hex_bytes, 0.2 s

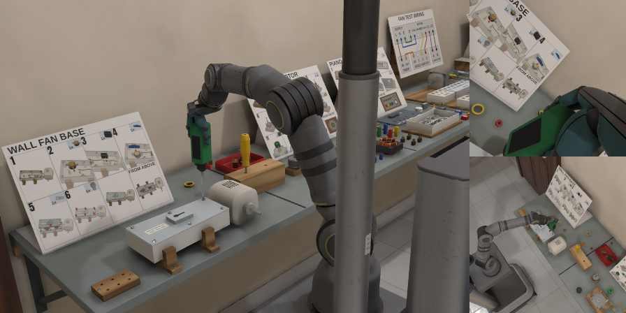R -119 447 1291, -4 100 3, -52 -5 85, 34, tips -1 14 103, 19 58 105, 6 64 105. Base. Camera 703, -2 36 93, 100 5 0

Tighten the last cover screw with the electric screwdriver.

8178027A67D580E7BDC1581880A8038008008008017EE807800800800
